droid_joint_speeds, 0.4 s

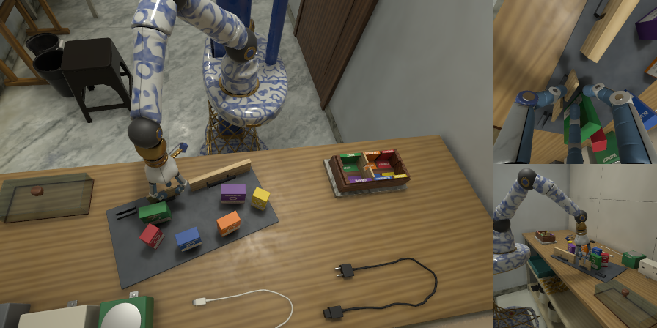R joints 62 39 36 99 -23 45 -33, 485 -270 859, 13 4 -99, 95 26 14, 30, tips 0 -23 146, 20 11 146, -20 11 147. Torso joints 483. Base. Camera 842 -129 1610, -49 12 -87, 14 99 6

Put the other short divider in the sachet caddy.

[-0.02, 0.03, -0.03, 0.01, -0.02, -0.05, 0.01, 0.82, 0.000, 0.005, 0.000, -0.005, -0.003, 0.000, 0.007, -0.004, 0.002, 0.000, 0.000, 0.000, 0.000]
